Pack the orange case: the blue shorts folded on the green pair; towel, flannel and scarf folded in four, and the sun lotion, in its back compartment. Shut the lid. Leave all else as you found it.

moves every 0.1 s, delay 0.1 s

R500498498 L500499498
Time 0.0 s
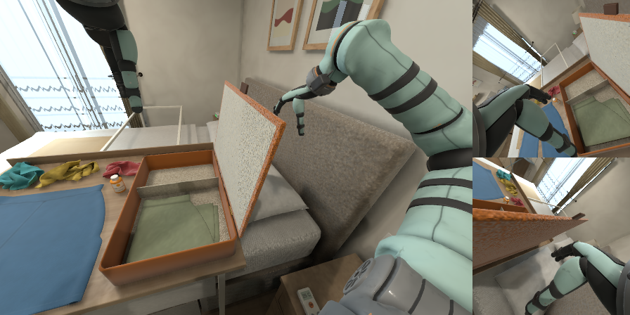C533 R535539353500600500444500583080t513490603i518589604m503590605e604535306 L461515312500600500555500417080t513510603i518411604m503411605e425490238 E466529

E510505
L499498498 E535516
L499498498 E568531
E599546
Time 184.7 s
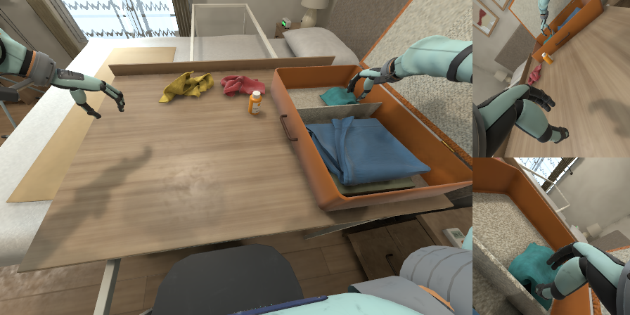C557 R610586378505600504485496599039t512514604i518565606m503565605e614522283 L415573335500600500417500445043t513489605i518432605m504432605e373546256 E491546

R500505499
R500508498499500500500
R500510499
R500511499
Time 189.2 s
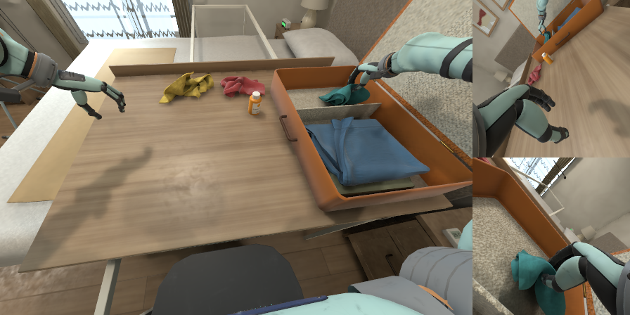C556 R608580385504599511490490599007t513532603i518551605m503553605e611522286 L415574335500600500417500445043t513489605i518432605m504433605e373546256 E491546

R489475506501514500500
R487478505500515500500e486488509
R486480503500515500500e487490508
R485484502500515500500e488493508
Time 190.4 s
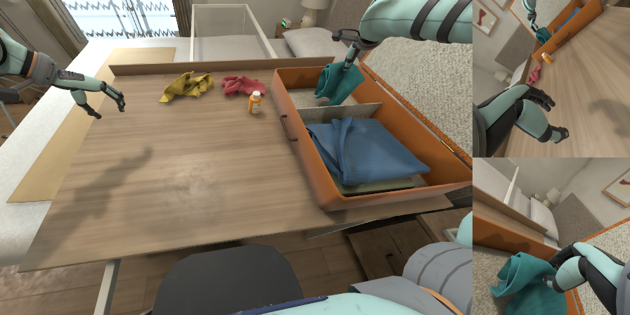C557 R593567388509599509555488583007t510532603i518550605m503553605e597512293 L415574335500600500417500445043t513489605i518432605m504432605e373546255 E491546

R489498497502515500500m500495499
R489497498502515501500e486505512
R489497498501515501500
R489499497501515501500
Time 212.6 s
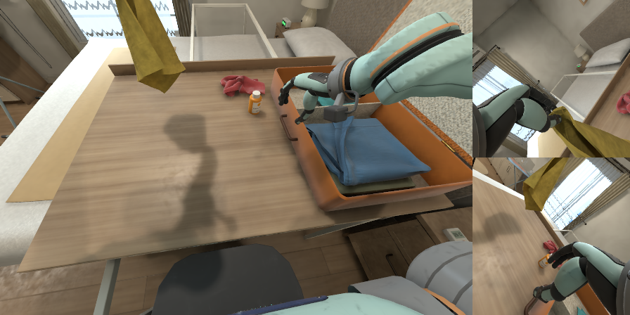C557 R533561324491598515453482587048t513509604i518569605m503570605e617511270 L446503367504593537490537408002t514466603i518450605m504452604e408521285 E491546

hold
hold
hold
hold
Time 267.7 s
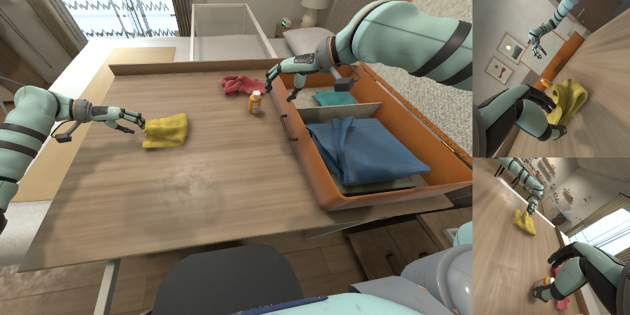C557 R530563344488598515412482544047t513509605i518570605m503569606e615529284 L417597341537591516410540481033t513484604i518438605m504438605e382573260 E491546

L489482495498500510500
L492478496498500510500
L494478496499500508500
L497482497499500506500
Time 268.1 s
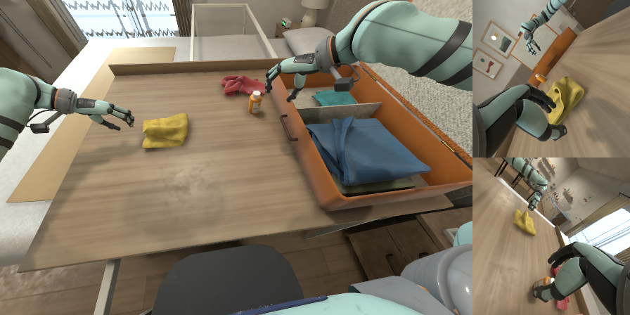C557 R530563344488598516412482544047t513509605i518570605m503569606e615529284 L412590340523596514405526481034t513484604i518437605m504437605e379565260 E491546

L499487498499500504500
L500492499
hold
hold
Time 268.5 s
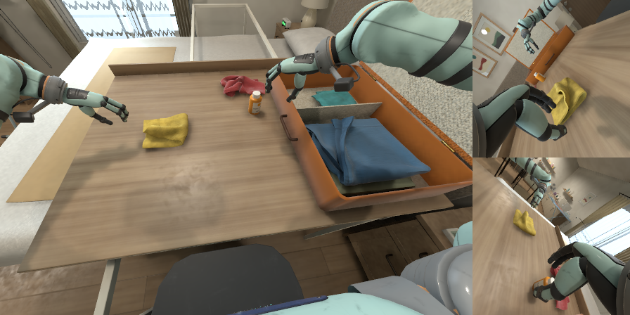C557 R530563344488598515412482544047t513509605i518570605m503569606e615529284 L411586339519597513404521480034t513484604i518437605m504437605e378563261 E491546

L503497498499496500500t500501500i500499500m500499500
L507495497498492500500t500502500
L510493497498488499500i500499500
L513493497498485498500t500502500i500498500m500499500
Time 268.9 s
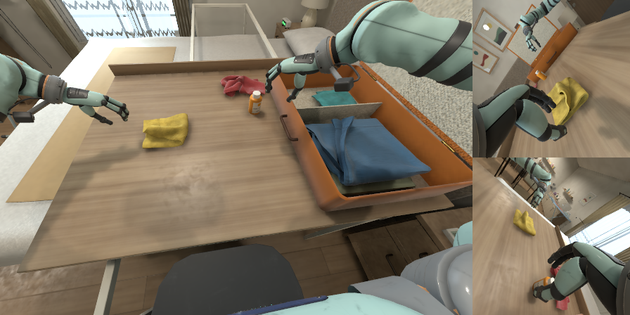C557 R530563344488598515412482544047t513509605i518570605m503569606e615529284 L412585339518598512406521474035t512485604i518437605m504436605e378563259 E491546

L513494497497484498500
L513494497496484498500m500498500
L513495498497484498500t500501500
L513497498497484498500t500502500i500499500
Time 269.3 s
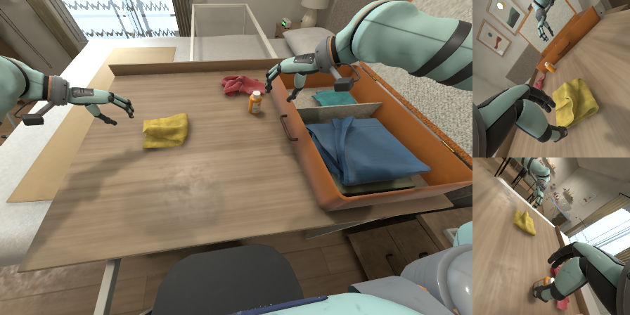C557 R530563344488598515412482544047t513509605i518570605m503569606e615529284 L417583338517598512415521452038t512486604i518435605m504435605e375562254 E491546

L512497498496483499500m500499500
L512497498496483499500i500498500m500499500
L511497499497484498500
L511498499497484498500t501501500m500499500
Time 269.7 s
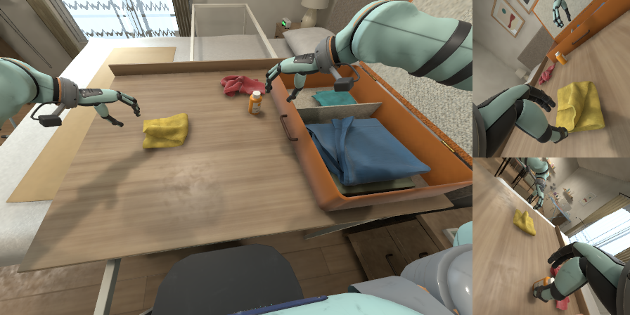C557 R530563344488598515412482544047t513509605i518570605m503569606e615529284 L423582338516598511431519430041t512488604i518434605m504434605e373559252 E491546

L512498499497484498500
L512499499498484498500t500501500i500499500m500499500
L512500499499483498500t500501500
L512501499499483497500m500499500
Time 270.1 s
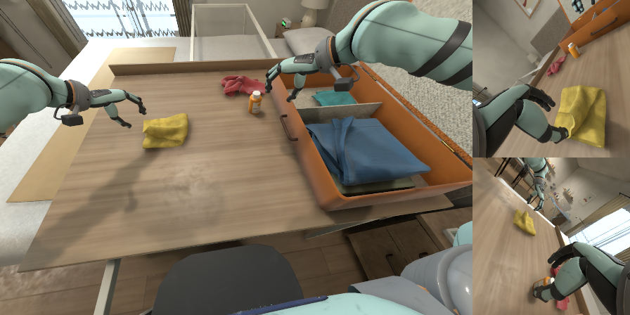C557 R530563344488598515412482544047t513509605i518570605m503569606e615529284 L428582338516598511453517413043t513489604i518432605m504433605e372555251 E491546

L512502499499484497500
L511504500499484497500t500501500
L510506500499483497500
L509508500499484497500
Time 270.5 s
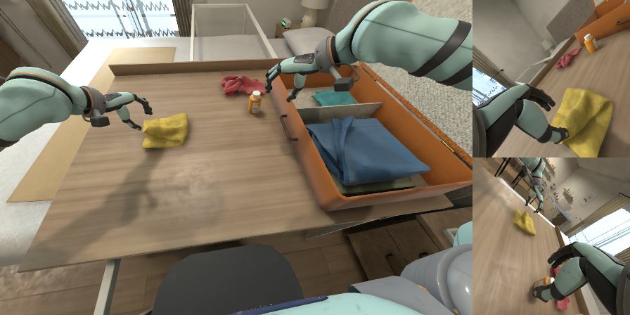C557 R530563344488598515412482544047t513509605i518570605m503569606e615529285 L433584338517598514477518404045t513489604i518432605m504432605e373556254 E491546

L508515499500488497500
L506521499500492498500
L503521499
L501516499500499500500
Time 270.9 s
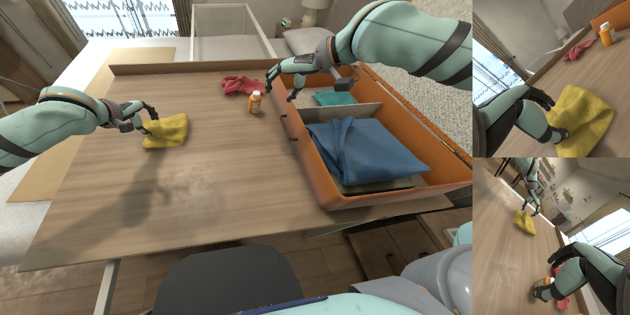C557 R530563344488598515412482544047t513509605i518570605m503569606e615529285 L436592339518597516493517402045t513490604i518432605m504432605e375562255 E491546

L500508499
hold
hold
hold
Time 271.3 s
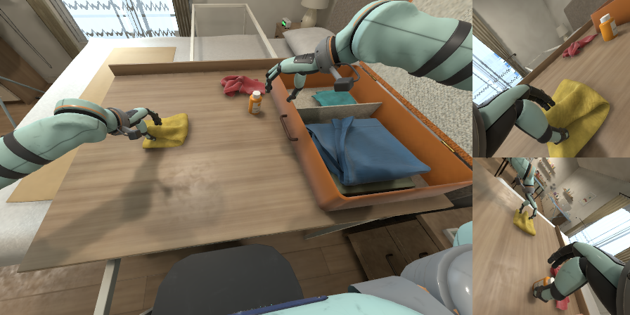C557 R530563344488598516412482544047t513509605i518570605m503569606e615529285 L436596338518597516494517402045t513490604i518432605m504432605e375564255 E491546

Lt500498500i500501500
L501499499499500500500t500494500i500504500m500502500
Lt500495500i500505500m500505500
Lt500495500i500505500
L501499499499500500500t500496500i500505500m500505500
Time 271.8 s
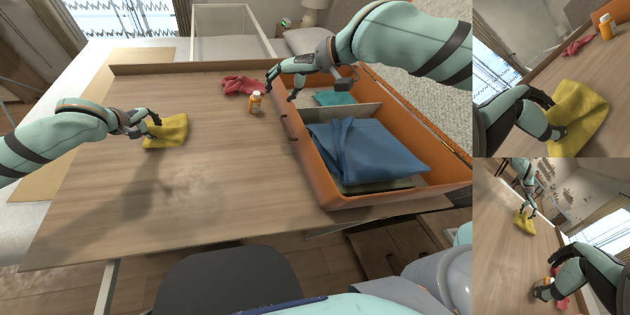C557 R530563344488598515412482544047t513509605i518570605m503569606e615529284 L437596338518597515494516402037t513485605i518436605m504435605e375564255 E491546

Lt500496500i500505500m500505500
Lt500496500i500504500m500505500
L501499500t500496500i500504500m500505500
L501499500499500500500t500496500i500504500m500505500
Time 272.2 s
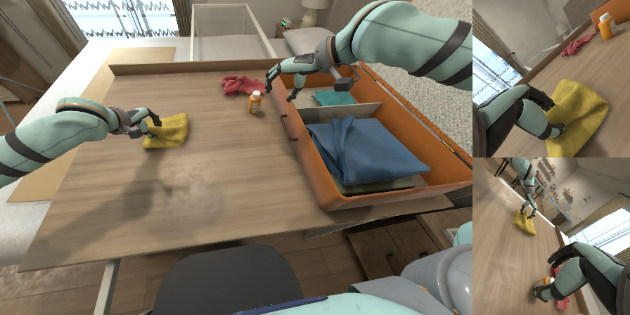C557 R530563344488598515412482544047t513509605i518570605m503569606e615529285 L437596339518597514494515401025t513480605i518442605m504442605e376564256 E491546

Lt500496500i500504500m500505500
Lt500495500i500505500m500505500
L500499499
Lt500495500i500505500m500505500
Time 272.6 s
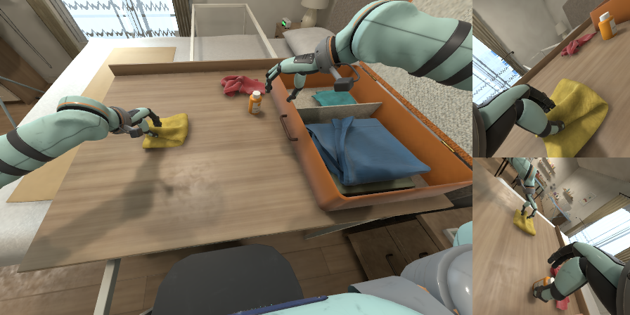C557 R530563344488598515412482544047t513509605i518570605m503569606e615529284 L437596339518597513494514401016t513476605i518447605m504447605e376563256 E491546

L501499499t500495500
Lt500498500i500501500m500501500
Lt500494498i500504499m500502499
Lt501490497i499507498m500503499
Lt501490497i499507498m500504499
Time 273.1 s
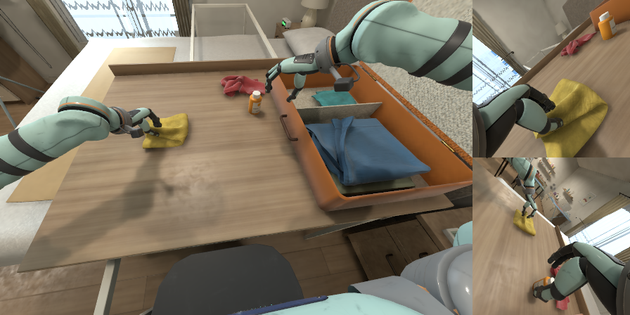C557 R530563344488598515412482544047t513509605i518570605m503569606e615529284 L437597339518597513494514401007t513471604i518451605m504451605e376564256 E491546

hold
L500499499t501491497i500506498
Lm500503499
hold
Lt501490497
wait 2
L499499496502498501500i500507498
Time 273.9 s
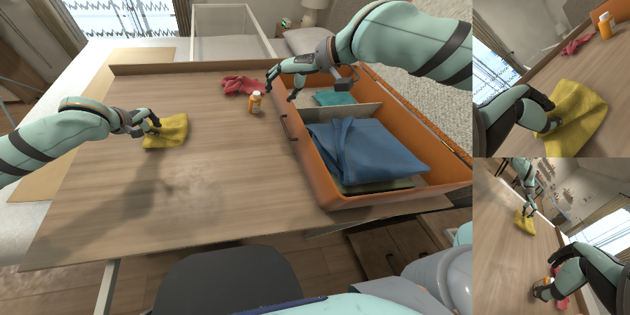C557 R530563344488598515412482544047t513509605i518570605m503569606e615529284 L437597339518597513494514401004t513469604i518452605m504453605e376564256 E491546

L497498494506497501500e497501493
L495498492509496501500m500503499
L494499489511495501500
L494499489512494502500
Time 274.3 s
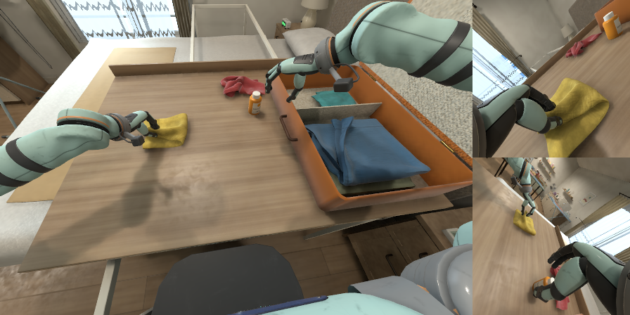C556 R530564344488598515412482544047t513509605i518570605m503569606e615529285 L435597336515595526500526404004t513469604i518453605m503452605e374566251 E491546

L495499490513494502500i499507497
L496500491513494502500m500504498
L496501491512494502500
L497501491512494503500
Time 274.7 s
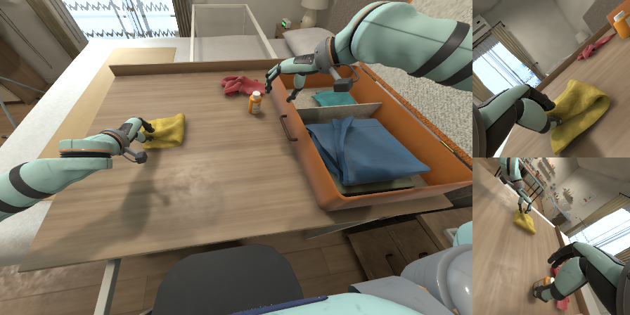C556 R530564344488598515412482544047t513509605i518570605m503569606e615529285 L433597334510590543506542410003t513468604i518452605m503452605e373571246 E491546

L498501492512494503500
L498501494509495502500t501490497
L499501496506496502500
L500500497
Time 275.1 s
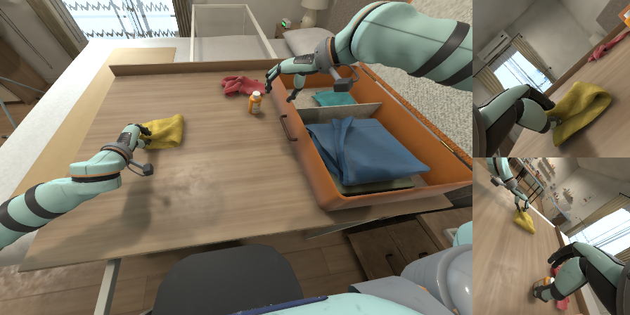C556 R530564344488598515412482544047t513509605i518570605m503569606e615529285 L432598331502582557512556418003t513468604i518452605m503452605e375581240 E491546

L500499498501499500500
hold
hold
L502491500498500501500e500493510
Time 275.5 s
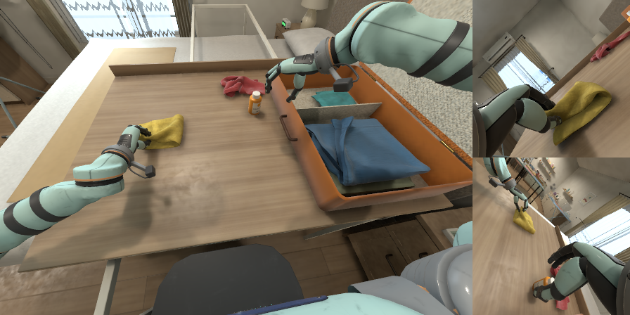C556 R530564344488598515412482544047t513509605i518570605m503569606e614529285 L432598331502582558513557419003t513468604i518452605m503452605e375581240 E491546

L505483501494500503500
L509476503490499504500
L514472504488499505500
L517473504487499507500
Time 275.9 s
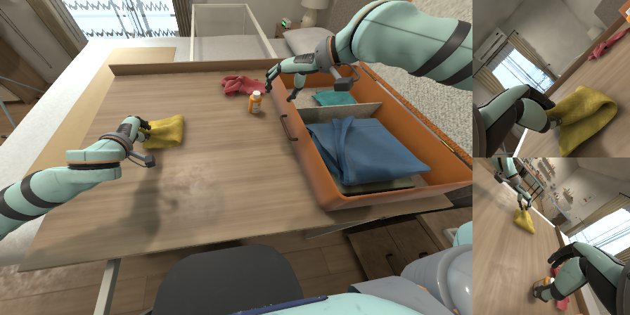C557 R530563344488598516412482544047t513509605i518570605m503569606e615529285 L435590332497587548511548413003t513468604i518452605m503452605e376577247 E491546

L520476504487499507500
L524480504489499508500
L527483505491499510500
L530486506491499511500
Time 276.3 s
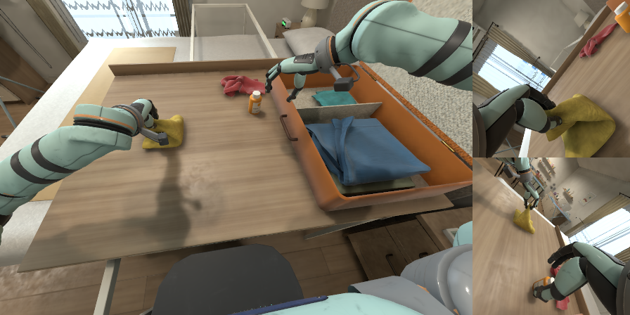C557 R530563344488598515412482544047t513509605i518570605m503569606e615529284 L445581334484594531507532406003t513468604i518452605m503452605e389571270 E491546

L531488506492499511500
L531491506492499511500e537482533
L532495506492500510500
L532501505494502510500e534485523
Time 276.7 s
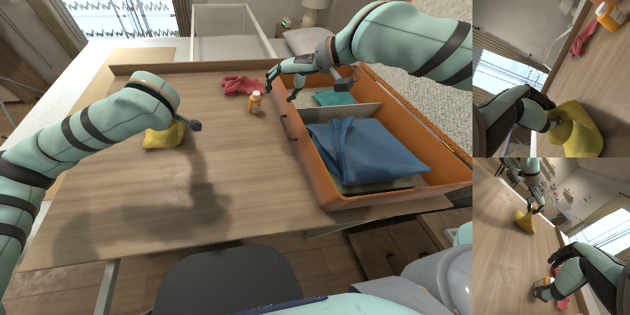C557 R530564344488598516412482544047t513509605i518570605m503569606e614529284 L457578337470593520504522403003t513468604i518452605m503453605e401566282 E491546

L531507504495503510500e530483519
L529510505495503509500e529488515
L527513504496503509500
L526516503496503509500
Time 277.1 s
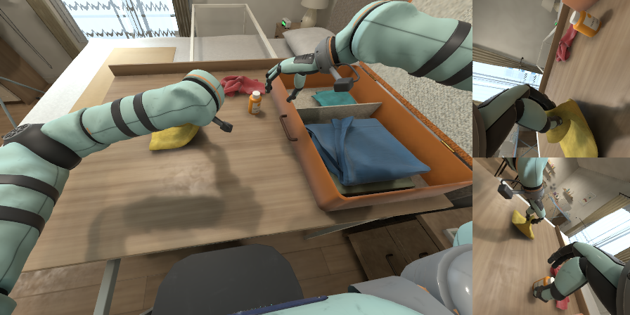C557 R530564344488598515412482544047t513509605i518570605m503569606e614529284 L471582340455588513497513401003t513468604i518452605m503453605e419559292 E491546

L525518503497502508500
L522520503498501507500
L519522502498501505500
L514518500499500504500
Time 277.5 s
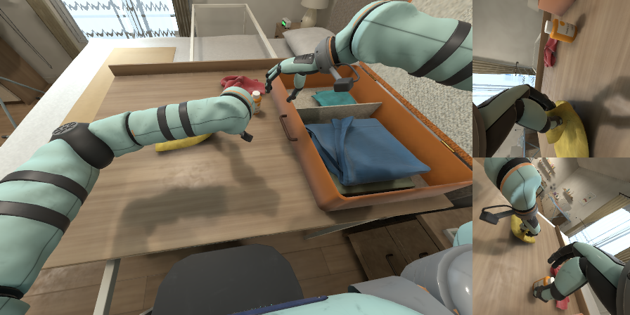C557 R530564344488598515412482544047t513509605i518570605m503569606e614529284 L481592342445583510494508400003t514469604i518452605m503453605e432562294 E491546

L508512499499500503500
L503506499
hold
L499498498
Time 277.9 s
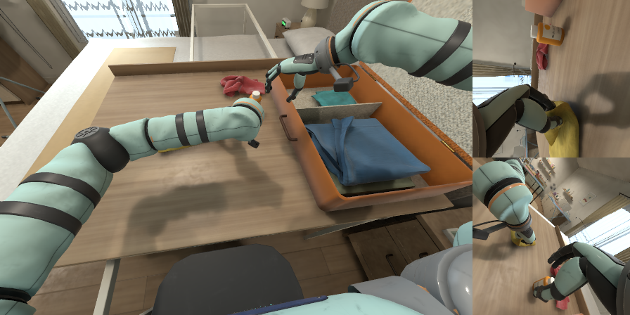C557 R530564344488598515412482544047t513509605i518570605m503569606e614529284 L484596342442581509494507400003t514469604i518452605m503453605e435564294 E491546

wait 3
L499498498
hold
L498498498
hold
hold
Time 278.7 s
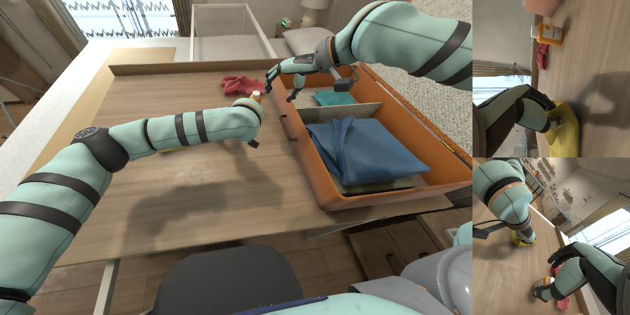C557 R530564344488598515412482544047t513509605i518570605m503569606e614529284 L483596342443581509494507400003t514469604i518452605m503453605e435564294 E491546

hold
R505495501 L507499499500500499500
R512491504 L514500500500501498500
R519488506 L522502501500502497500
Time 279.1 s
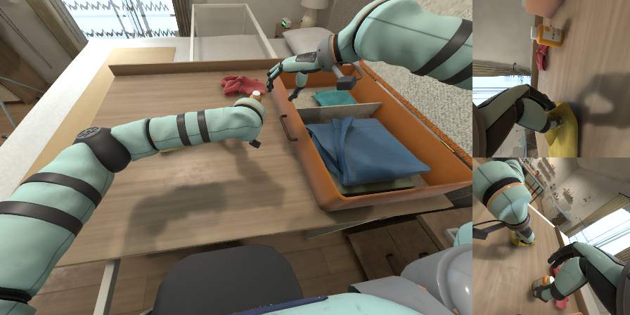C557 R532562345488598516412482544047t513509605i518570605m503569606e615529283 L487596342444582509493507400003t514469604i518452605m503453605e438564294 E491546

R522487508 L525502502500503497500
R516490506 L519501501500502497500t500492497i499506498m500502499
R506495502 L510499500500501497500t499499499i499500499m500499500
L504498499t499503500i500497500m500497500
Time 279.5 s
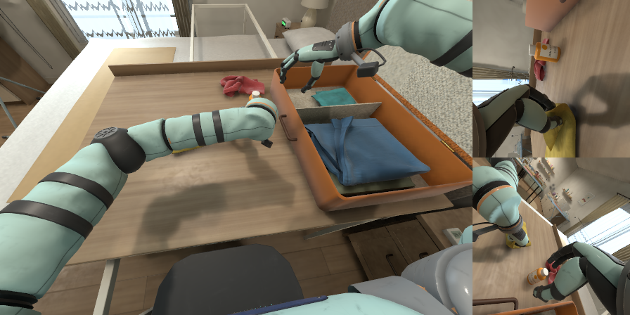C557 R539559348488598515412482544047t513509605i518570605m503569606e616528281 L495597343447584510491507401004t513469604i518452605m503452605e443564294 E491546

L501498499501501498500t499503500m500496500
Lt499506500i500494500m500494500
L500499499500500499500t500504500i500497500m500497500
L501499498t500506500i500495500m500495500
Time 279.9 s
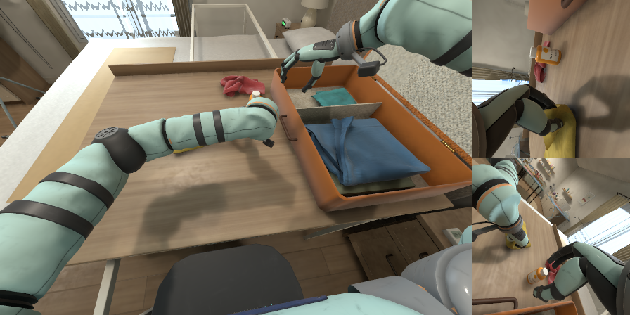C557 R539559348488598515412482544047t513509605i518570605m503569606e616528281 L496597343449585511491507401013t513474604i518447605m503447605e444564294 E491546

L502498498500500499500t500503500i500497500m500497500
L502498499500500498500t500505500i500495500m500494500
L503498500500500497500t500503500i500497500m500497500
L507497500499501495500t500506500i500494500m500494500
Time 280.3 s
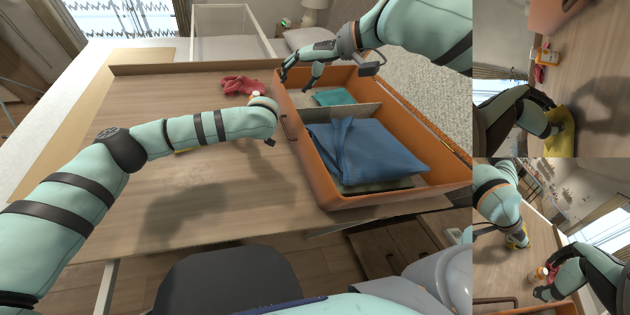C557 R539559348488598515412482544047t513509605i518570605m503569606e616528281 L497597344452587511491507401025t512479604i518442605m503442605e444564294 E491546

L511496500499501493500t500503500i500498500m500498500
L511495500500500492500t500506500i500494500m500494500
L509493500500501491500t500503500i500498500m500498500
L503490497499503490500t500505500i500495500m500496500
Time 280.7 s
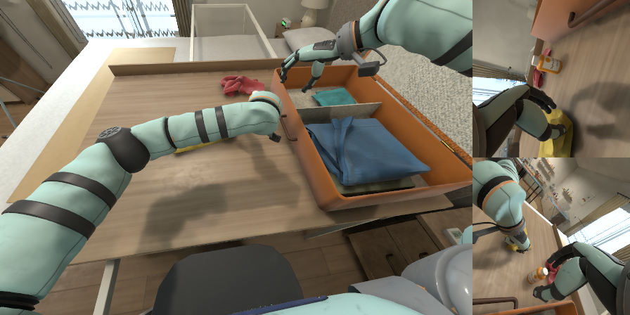C557 R539559348488598515412482544047t513509605i518570605m503569606e616528281 L502596344460591510491507401034t512484604i518437605m503437605e446564294 E491546

L497485494500505488500t500503500i500498500
L493479491500505487500t500503500i500497500m500497500
L491474488499505487500i500498500
L490472486499505489500t500502500
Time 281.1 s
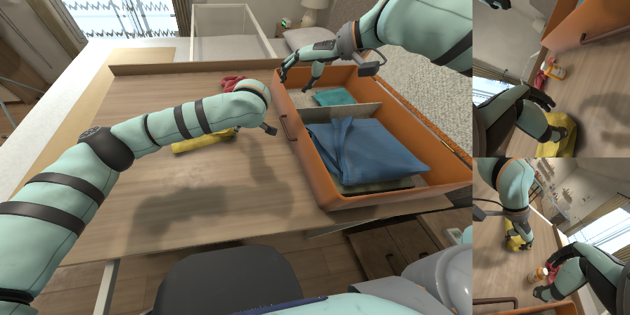C557 R539559348488598515412482544047t513509605i518570605m503569606e616528281 L502589342478597512485509401041t512487604i518434605m503434605e438563294 E491546

L490473486500504491500i500499500m501499500
L491478489500503493500
L493484493499502495500m500499500
L496491496
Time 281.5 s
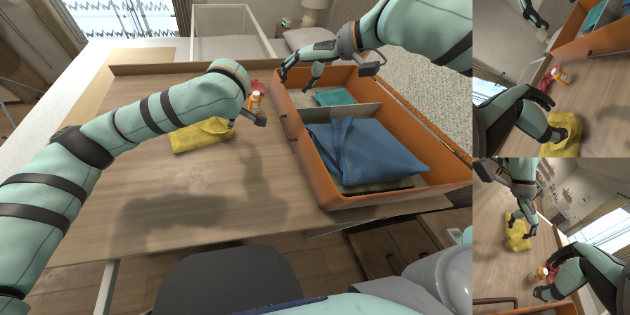C557 R539559348488598515412482544047t513509605i518570605m503569606e617528281 L498579337493599512480510403043t512489604i518433605m504433605e427562294 E491546

hold
L499499498500500500500
L499499498
R499498498500499500500 L497498499t501499500
R498498498 L490498499500503499500i500501500m500501500
